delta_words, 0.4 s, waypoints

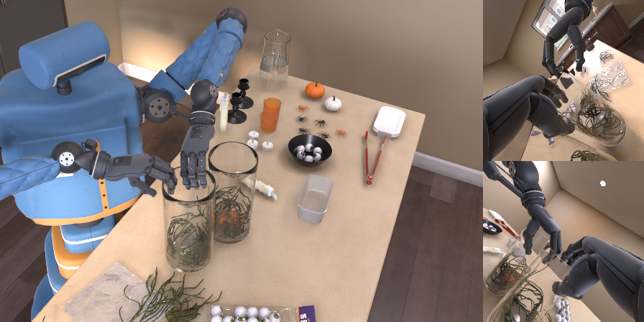R -132 837 870, 59 81 0, 80 -59 3, 40, tips 17 19 123, 26 76 125, 6 75 125, -15 76 121. L -56 867 934, 13 93 -35, 20 32 93, 41, tips 17 -18 124, 26 -75 125, 6 -75 125, -15 -76 121. Camera 1087, 5 65 76, 100 -7 0

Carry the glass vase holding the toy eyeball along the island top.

R right 0 tipaway 0 close 9t500505500i500495500m500495500r500495500 L right 0 tipaway 0 close 11t500493500i500505500m500505500r500505500
